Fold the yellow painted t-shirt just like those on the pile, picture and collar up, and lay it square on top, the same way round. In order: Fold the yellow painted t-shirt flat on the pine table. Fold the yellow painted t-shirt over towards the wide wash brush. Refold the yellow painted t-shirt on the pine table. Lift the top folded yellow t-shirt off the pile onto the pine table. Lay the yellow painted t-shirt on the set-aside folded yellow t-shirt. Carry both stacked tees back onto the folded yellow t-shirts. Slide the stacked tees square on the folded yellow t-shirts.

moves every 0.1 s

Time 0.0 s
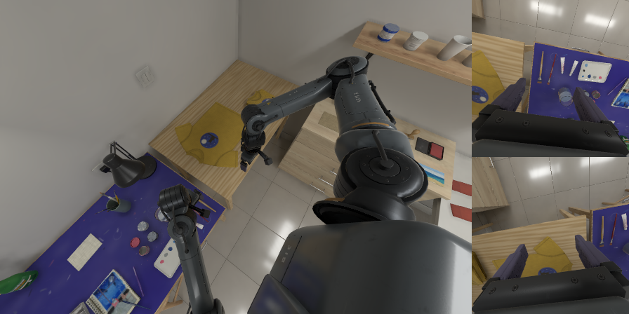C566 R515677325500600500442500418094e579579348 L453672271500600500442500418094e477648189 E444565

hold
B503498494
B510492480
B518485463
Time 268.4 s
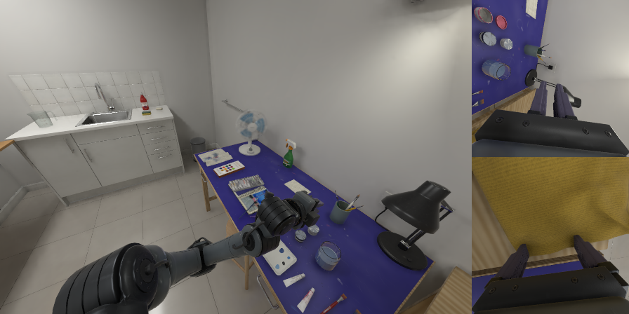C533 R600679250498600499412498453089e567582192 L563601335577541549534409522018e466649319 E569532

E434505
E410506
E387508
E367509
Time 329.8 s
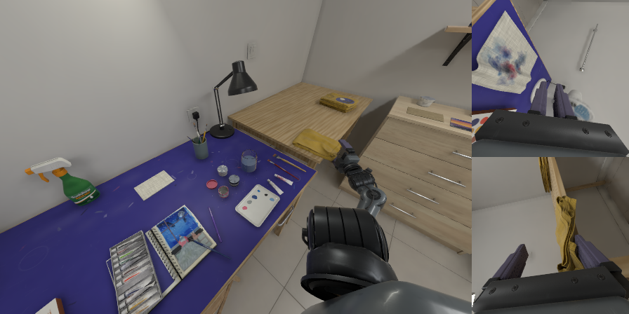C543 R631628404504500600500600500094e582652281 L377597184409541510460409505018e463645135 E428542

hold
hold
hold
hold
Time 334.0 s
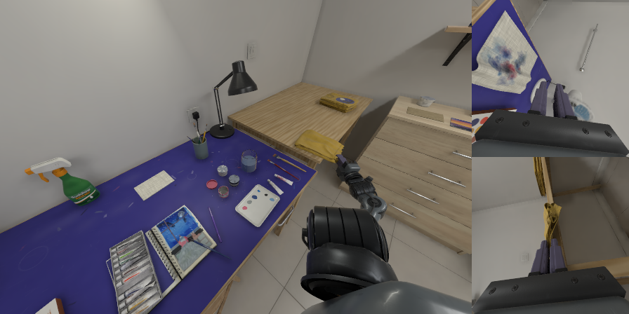C543 R635639400505501600500600499008e581652278 L377597184409541510460409505018e463645136 E428542

R501499499501500500509
R500498500
R500497500500500500521
R500496500
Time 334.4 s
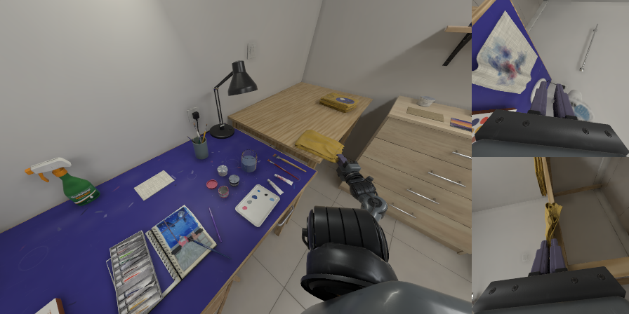C543 R635638400505500600500600500014e581652278 L377597184409541510460409504018e463645136 E428542

R500496500500500500521
R500497500
R500498500
hold
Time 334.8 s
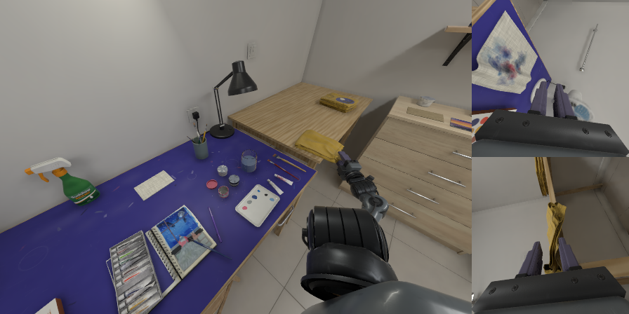C543 R635636400505500600500600500035e581652278 L377597184409541510460409504018e463645135 E428542

R500501500
R500501502
R500501504500501500500
R500501505500502500500
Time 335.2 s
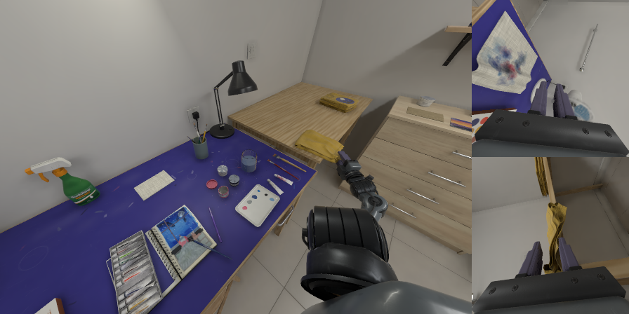C543 R635637401506500600500600500035e581652278 L377597184409541510459409505018e463645136 E428542

R500501505500502500500e494502506
R500501505500502500500
R500501506500502500500
R500501507500502500500
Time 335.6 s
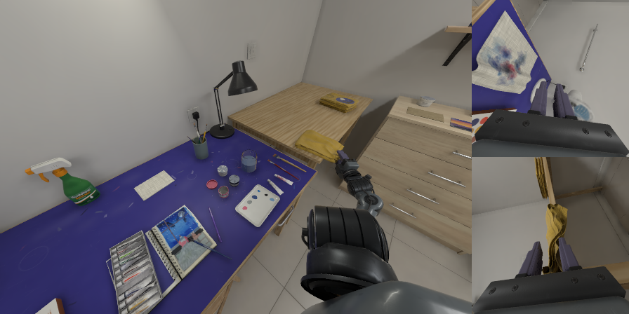C543 R635637403509500600500600500035e579653281 L377597184409541510460409504018e463645135 E428542

R500501507500503500500
R500500507500503500500
R500499507500502500500
R500499506500502500500
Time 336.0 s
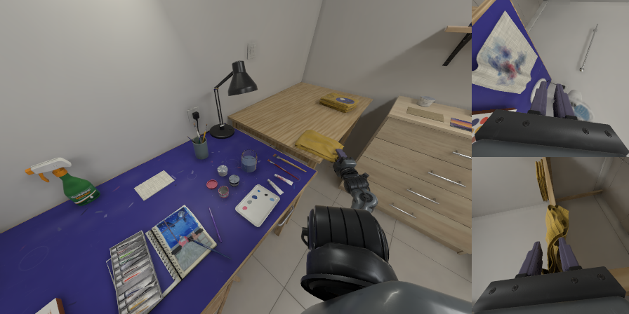C543 R635637406512500599500600500035e578653283 L377597184409541510460409505018e463645135 E428542

R500499506500502500500
R500499506500502500500
R500499506500502500500
R500499505500502500500
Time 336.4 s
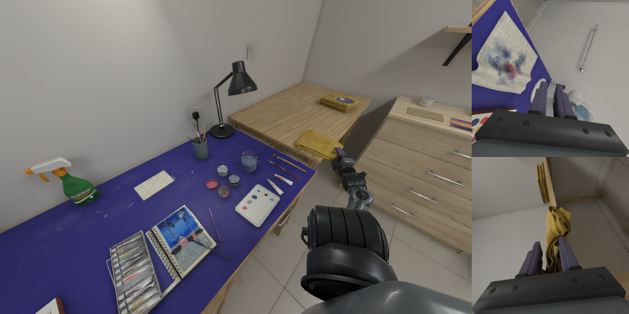C543 R636637409515500599500600500035e577654285 L377597184409541510460409505018e463645135 E428542

R500499504500502500500
R500498502
R500497501
R500496500
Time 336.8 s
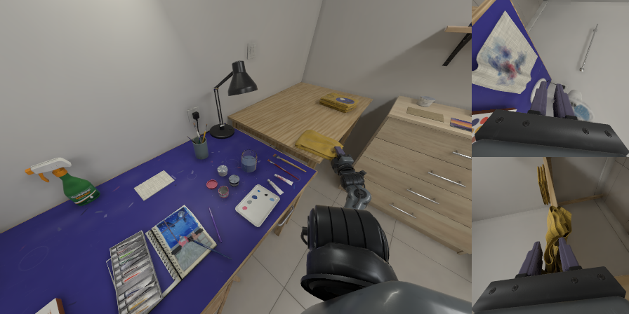C543 R636636410517500599500600500035e576654286 L377597184409541510460409505018e463645135 E428542

R500496500
hold
hold
hold
R499500499500501500500
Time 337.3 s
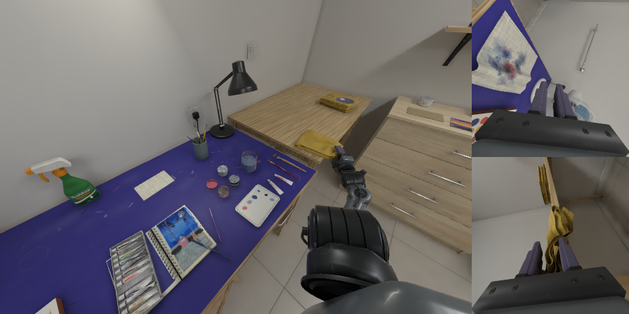C543 R636635410517500599500600500035e576654286 L377597184409541510460409505018e463645135 E428542

R499500498500502500500
R498500498500502500500
R497499498500503500500
R497499497500503500500
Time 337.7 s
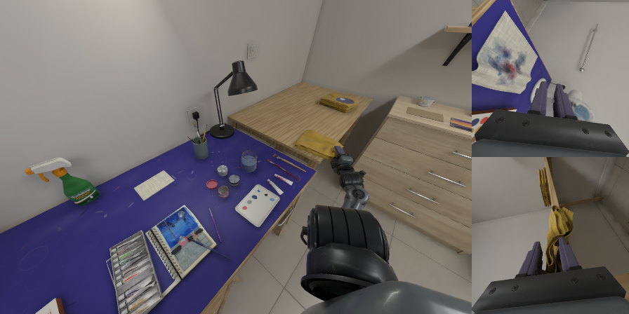C543 R635635409521500598500600500035e574655285 L377598184409541510459409505018e463645135 E428542

R497499497500503500500
R498499497500503500500
R498500497500503500500
R498500498500503500500e489503502
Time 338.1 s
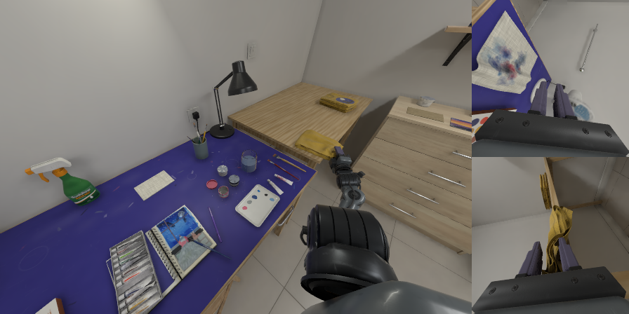C543 R634635408525500597500600500035e570656284 L377598184409541510460409505018e463645135 E428542

R498499498500502500500
R498499499500501500500
hold
hold
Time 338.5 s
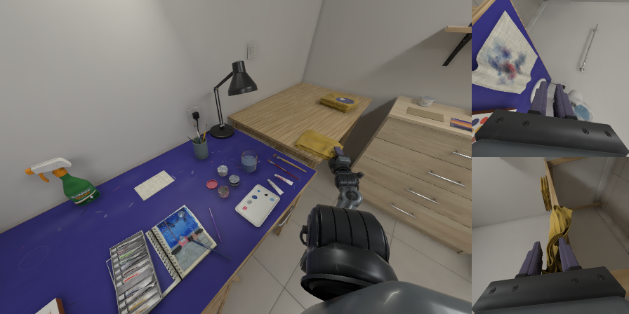C543 R633634407527500596500600500035e568657285 L377597184409541510460409505018e463645135 E428542

hold
R500501500502500502490
R500503500504500504490
R500504500502500502490
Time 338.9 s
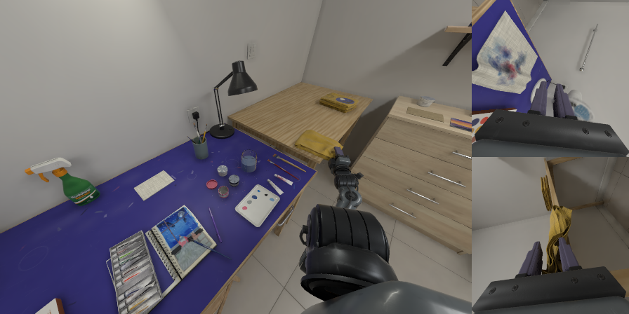C543 R633635407527498596497600503035e566657285 L377598184409541510459409504018e463645135 E428542

R501505499499500499500
R501504499497500497490
R501503500496500496490
R501503500495500496495
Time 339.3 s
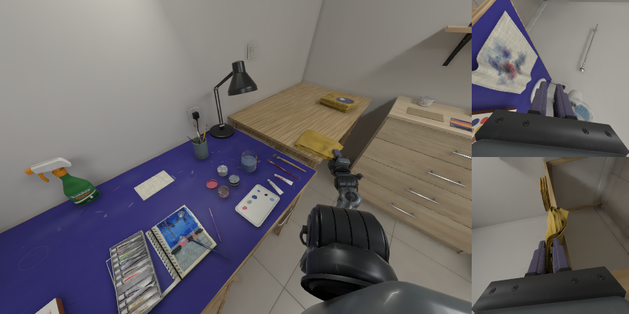C543 R633637407527500596501600499015e568657284 L377597184409541510459409505018e463645136 E428542

R500503499495500496493
R500502499496500496493
R501502499497500496500
hold
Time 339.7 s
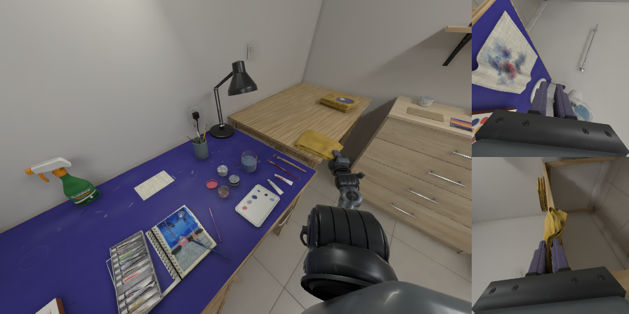C543 R634638407527505596506600493014e570656283 L377597184409541510460409504018e463645135 E428542

R500500500499500500495
R500499500500500500495
R500499500500500500495
hold
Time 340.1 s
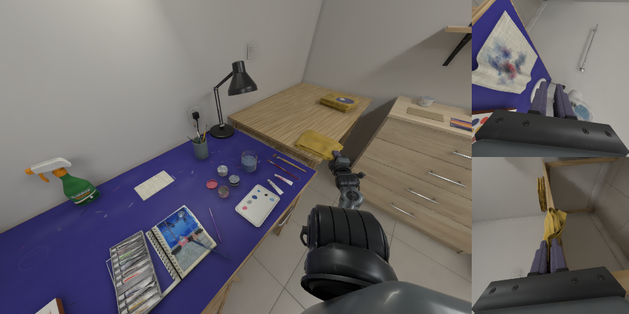C543 R634638407527506596507599492010e570656283 L377597184409541510460409505018e463645135 E428542

hold
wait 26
R500498500498500497500
R500496500496500495500
R500495500495500495500
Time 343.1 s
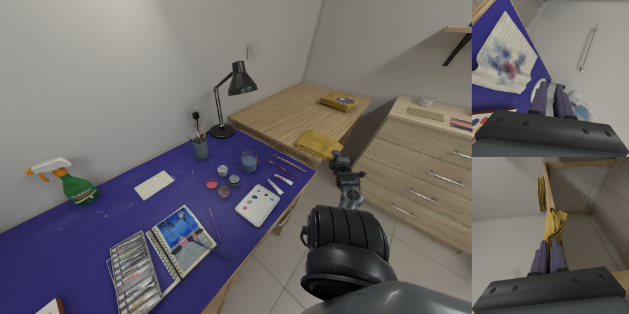C543 R634637406528507596511599489010e571656282 L377597184409541510460409505018e463645135 E428542

R500494500494500494500
R500494500494500494500
R500493500494500494500e507497502
R500493500493500493500
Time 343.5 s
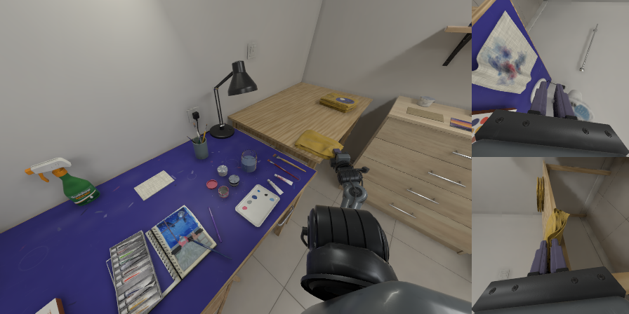C543 R634634406528514595519596480010e575655282 L377598184409541510459409505018e463645135 E428542

R500492500492500492500
R500492501492500492500
R500492501492500492500
R500491501492500492500
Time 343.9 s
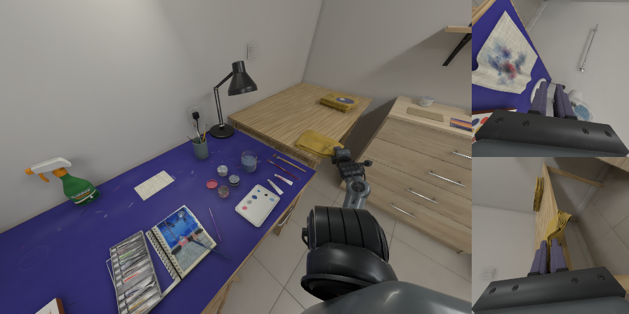C543 R634631407531522593530590469009e580652282 L377598184409541510459409505018e463645135 E428542

R499491501492500492500
R499491501492500492500
R499490501492500492500
R499490501492500492500
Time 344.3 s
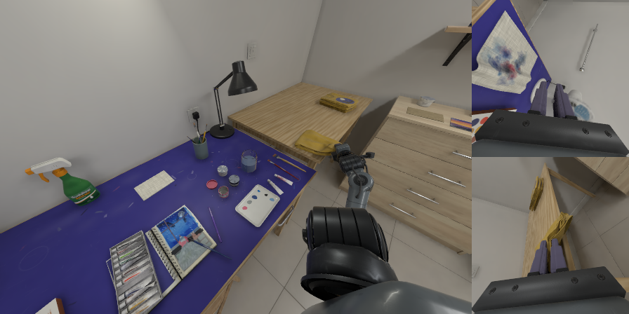C543 R633626407534529589541581458009e586649283 L377598184409541510459409505018e463645135 E428542

R499490502492500492500
R498490502492500492500e511493509
R497490502492500492500
R498490503492500493500
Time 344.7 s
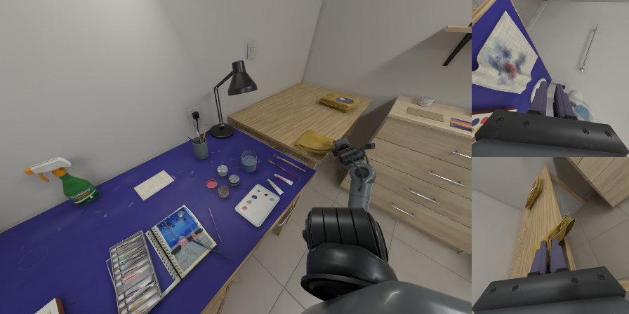C543 R633622408538535585550570449009e592646287 L377597184409541510459409504018e463645136 E428542

R498490503492500493500
R498490503493500493500
R497490503494500493500
R497490503494500494500
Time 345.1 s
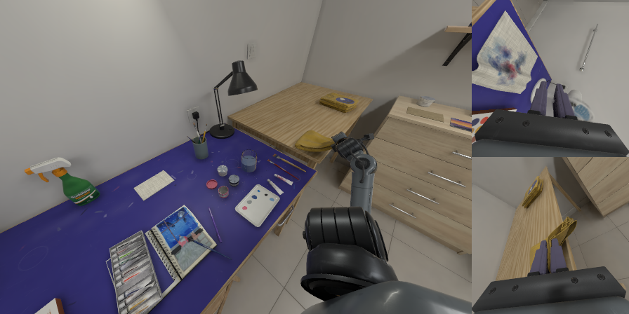C543 R631617409542540581556559442009e597641291 L377597184409541510459409504018e463645136 E428542

R497491503494500495500
R497491504495500495500
R497491504495500495500
R496492504495500495500
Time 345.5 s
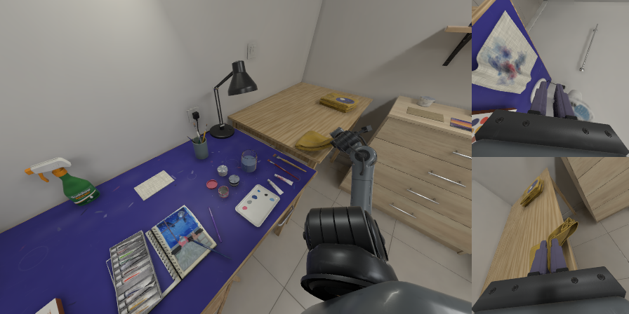C543 R630613411545544578560549437009e599638296 L377597184409541510459409504018e463645136 E428542

R496492504495500495500
R497493503496500496500
R498493503496500496500
R498494503496500496500
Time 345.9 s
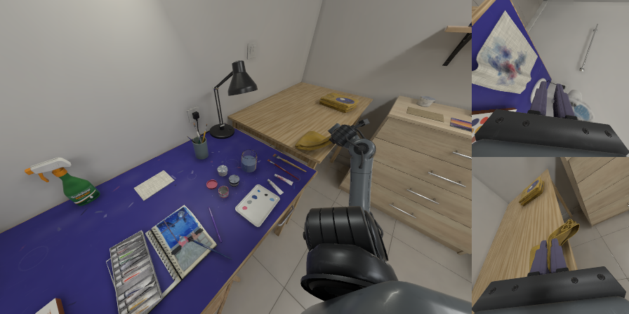C543 R629610412548546575563541435009e600635302 L377597184409541510460409505018e463645136 E428542

R497494503497500497500
R498497501498500498500
hold
R500500500
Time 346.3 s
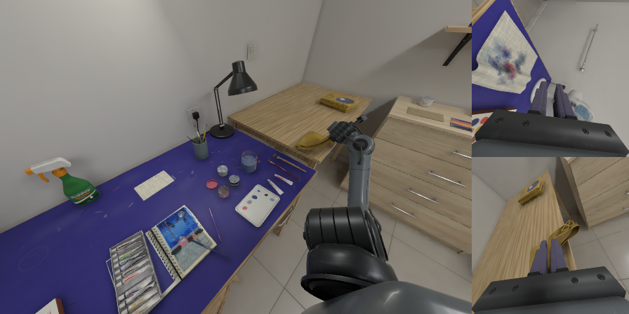C543 R628609413549546574565537433009e600634304 L377597184409541510460409504018e463645135 E428542

hold
hold
hold
R499497501499500499500
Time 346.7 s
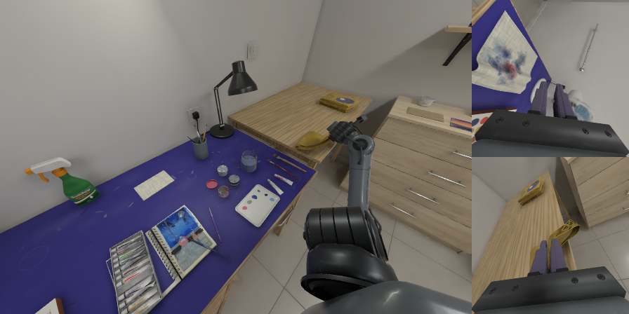C543 R628609413549546574565537433009e600634304 L377597184409541510460409505018e463645135 E428542

R498495502498500498500
R497494503497500498500
R497493504497500497500
R497492504497500497500
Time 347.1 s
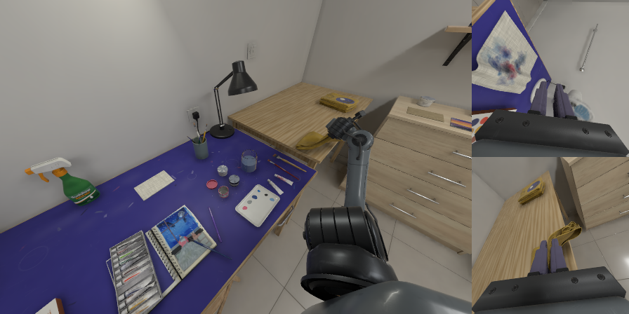C543 R627606415551547572566532432009e599633308 L377597184409541510460409504018e463645135 E428542

R496492504497500497500
R496492504497500497500
R496492504497500497500
R497491504497500497500
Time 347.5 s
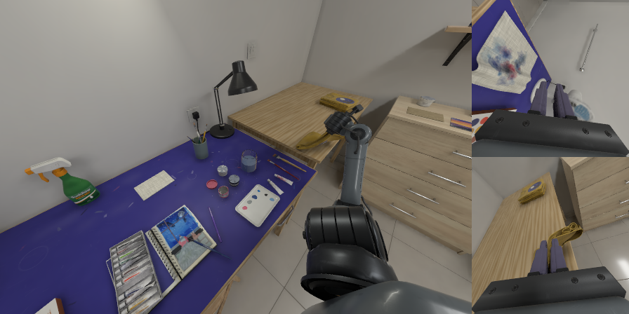C543 R625602417553548570567526431009e597631314 L377597184409541510460409505018e463645135 E428542

R496491504496500496500
R496491504496500496500
R496490505496500496500
R496490504496500496500
